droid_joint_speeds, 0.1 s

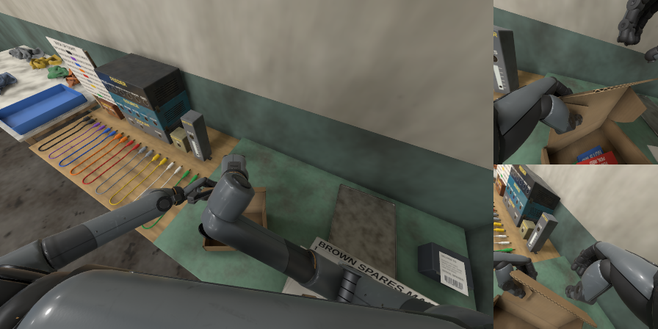R joints 16 6 -64 117 -29 -91 57, 428 93 1116, 25 3 -97, 96 13 26, 32, tips 17 23 123, 26 73 124, 6 71 124, -15 73 121. L joints -9 62 -33 118 84 -15 19, 429 159 966, -6 -78 -62, -100 9 -2, 5, tips 16 -38 122, 25 -60 124, 6 -58 123, -13 -56 121. Torso joints 843. Base. Camera 122 9 1590, 60 7 -80, 12 -99 0

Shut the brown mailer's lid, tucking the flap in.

[0.41, 0.06, 0.11, -0.31, 0.71, -0.12, 0.14, 0.56, 0.000, -0.048, -0.001, 0.010, 0.056, 0.000, 0.000, 0.048, 0.000, -0.011, 0.056, 0.001, -0.02, 0.02, 0.01, 0.02, 0.02, 0.01, -0.02, 1.00, 0.000, 0.000, 0.000, 0.000, 0.000, 0.000, 0.000, 0.000, 0.000, 0.000, 0.000, 0.000, -0.002, 0.000, 0.000, 0.00]
